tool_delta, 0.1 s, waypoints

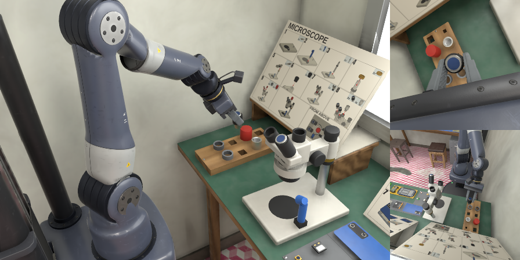R 90 577 884, 52 82 23, 27 9 -96, 30. Base. Camera 766, -3 57 82, 100 6 0

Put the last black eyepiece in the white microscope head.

R510522477495507515471 B500500500
